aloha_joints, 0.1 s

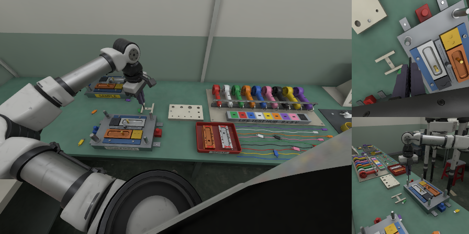R joints -52 100 81 111 77 94 69, 690 -41 167, 0 0 -100, -77 64 0, 4. Torso joints 601. Base. Head -22 52. Camera 239 -28 586, 57 -23 -79, -38 -93 0
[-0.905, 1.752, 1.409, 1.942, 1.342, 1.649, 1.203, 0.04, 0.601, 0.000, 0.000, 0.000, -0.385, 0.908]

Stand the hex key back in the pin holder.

[-0.778, 1.816, 1.436, 1.951, 1.292, 1.589, 0.616, 0.00, 0.601, 0.000, 0.000, 0.000, -0.386, 0.907]
